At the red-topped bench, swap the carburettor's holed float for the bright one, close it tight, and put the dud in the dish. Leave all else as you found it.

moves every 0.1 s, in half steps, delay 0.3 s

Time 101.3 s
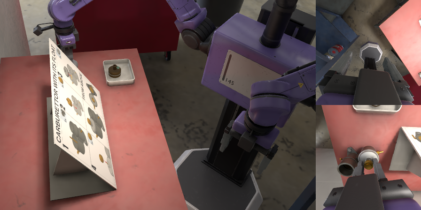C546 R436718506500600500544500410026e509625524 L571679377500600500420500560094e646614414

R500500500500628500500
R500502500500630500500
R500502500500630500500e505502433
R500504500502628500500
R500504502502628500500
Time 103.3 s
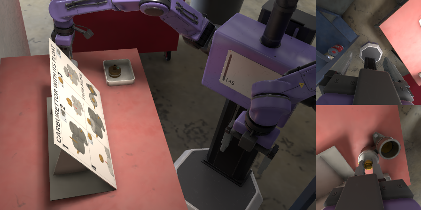C546 R436718506499600500507500600026e511632483 L572679377500600500420500560094e646614414

hold
R500504500500502500515
R500500500
R500496502
R501486502500500500503
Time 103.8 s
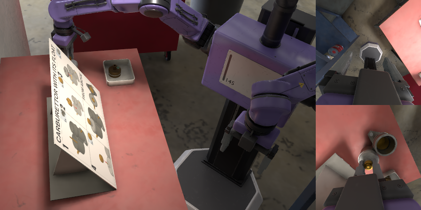C546 R436719506500600500524500597040e511633482 L572679377500600500420500560094e646614414

R502462500
R502430500500498500528e517480506
R500400500e524472512
R502384500500500498523e525470516
R500392500e522472521
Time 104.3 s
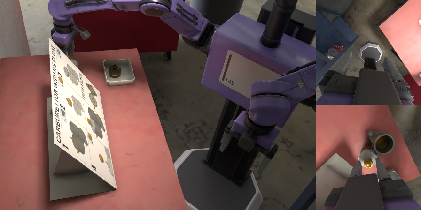C546 R436713506499600500524500597071e513631483 L571679377500600500420500560094e646614414

R502412500e516480518
R500450500
R500478500
hold
hold
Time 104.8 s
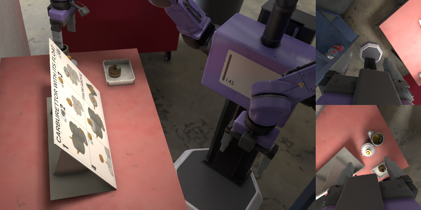C546 R437692506500600501524500597094e517626486 L572679377500600500420500560094e646614414

hold
hold
hold
hold
hold
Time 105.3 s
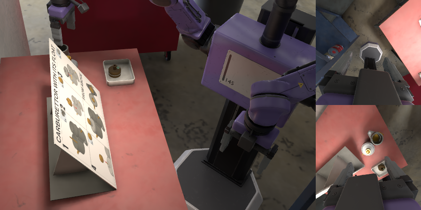C546 R436690506500600501524499597094e517625486 L571679377500600500420500560094e646614414

hold
hold
hold
hold
hold
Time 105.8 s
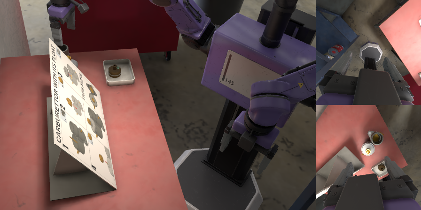C546 R436690506500600501524499597094e517625486 L571679377500600500420500560094e646614414

done
